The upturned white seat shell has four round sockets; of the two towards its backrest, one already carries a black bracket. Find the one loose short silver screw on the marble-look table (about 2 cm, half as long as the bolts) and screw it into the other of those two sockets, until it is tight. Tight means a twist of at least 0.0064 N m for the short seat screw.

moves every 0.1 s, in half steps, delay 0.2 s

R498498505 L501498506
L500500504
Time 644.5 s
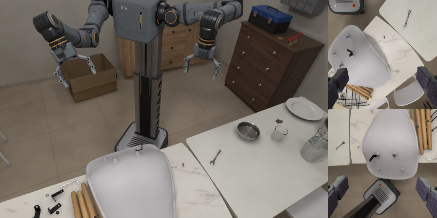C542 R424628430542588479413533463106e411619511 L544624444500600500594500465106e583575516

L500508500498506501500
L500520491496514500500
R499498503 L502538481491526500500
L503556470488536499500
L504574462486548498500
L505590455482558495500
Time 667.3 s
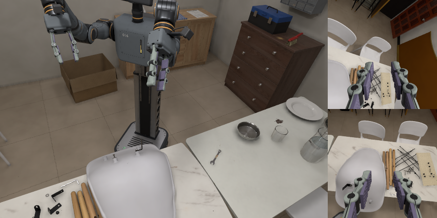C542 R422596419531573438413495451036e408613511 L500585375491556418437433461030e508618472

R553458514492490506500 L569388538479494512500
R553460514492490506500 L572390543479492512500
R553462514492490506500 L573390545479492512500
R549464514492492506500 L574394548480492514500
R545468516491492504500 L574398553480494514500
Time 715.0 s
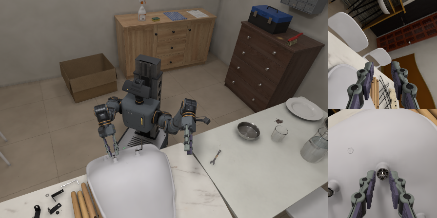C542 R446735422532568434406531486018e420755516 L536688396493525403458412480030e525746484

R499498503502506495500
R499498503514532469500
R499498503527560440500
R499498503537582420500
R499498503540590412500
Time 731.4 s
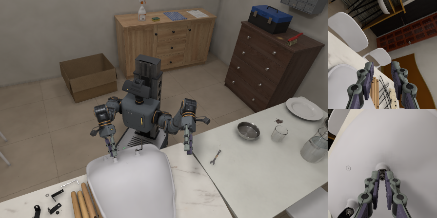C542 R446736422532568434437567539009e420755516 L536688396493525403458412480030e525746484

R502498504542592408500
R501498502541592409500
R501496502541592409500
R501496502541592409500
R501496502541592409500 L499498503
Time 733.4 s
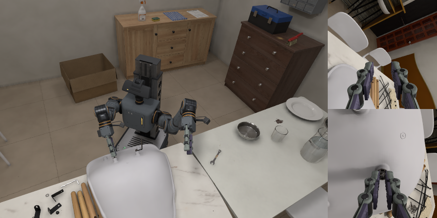C542 R447736422532568435487435425009e420754516 L536688396493525403458412480030e525746484

R499498503539588415500
R499498503526562439500
R499498503514532469500
R499498503504510489500
hold
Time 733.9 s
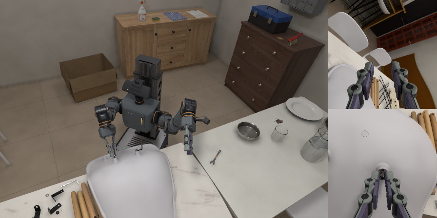C542 R447736422532568434415489448009e420755516 L536688396493525403458412480030e525746484

hold
R499498503500500500507
hold
hold
hold
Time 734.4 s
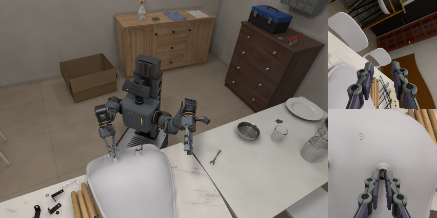C542 R447736422532568434413494452011e420755516 L536688396493525403458412480030e525746484

R497498504497494504514
R497498504485468529500
R499498503471438560500
R499500503461418581500
R500498504459410589500
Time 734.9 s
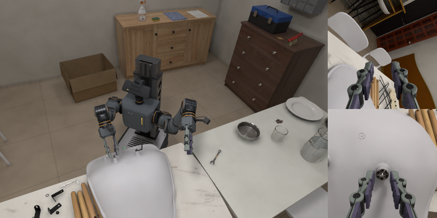C542 R446736422532568434416488447030e420755516 L536688396493525403458412480030e525746484

R499500503459408589500
R499498503457408590500
R499498503457408590500
R498498505457408590500
R500498504458408592500
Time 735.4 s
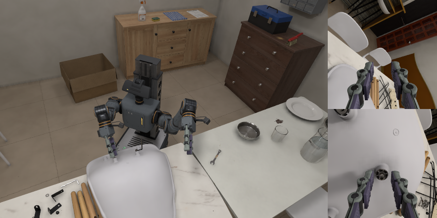C542 R447736422532568434488434426030e420755516 L536688396493525403458412480030e525746484

R500498504458408592500
R499498503458408592500
R499498503459408589500
R497498504459408589500
R497498504457408590500
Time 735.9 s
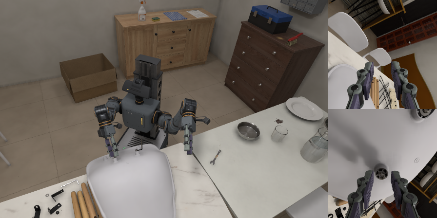C542 R447736422532568434580443481030e420755516 L536688396493525403458412480030e525746484

R497500504458408592500
R499500503458408592500
R500498504458408592500
R500498504457408590500
R500498504457408590500
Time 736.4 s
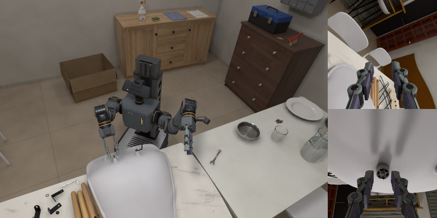C542 R446736422532568434589503546030e420755516 L536688396493525403458412480030e525746484

R499500503459408589500
R499498503457408590500
R499498503457408590500
R499498503458408592500
R499498503458408592500
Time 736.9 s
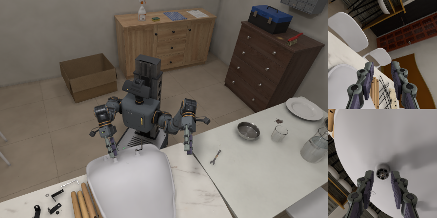C542 R447736422532568434517564575030e420755516 L536688396493525403458412480030e525746484

R500498504457408590500
R497498504457408590500
R499498503457408590500
R499498503459414586500
R500498504471438560500
